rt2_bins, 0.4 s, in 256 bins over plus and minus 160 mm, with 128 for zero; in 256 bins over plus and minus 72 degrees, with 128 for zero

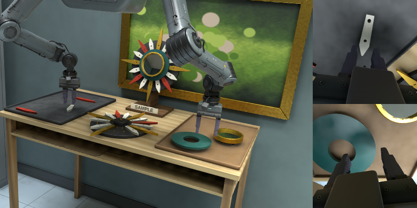R 136 -440 877, 0 0 -100, 21 -98 0, 65. L 166 291 857, 0 0 -100, 41 -91 0, 31. Base. Camera -1137 -743 1358, 88 38 -28, 41 -91 9

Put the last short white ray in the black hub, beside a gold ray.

0 128 128 128 128 128 128 78 128 129 106 128 128 128 170 128 128 128
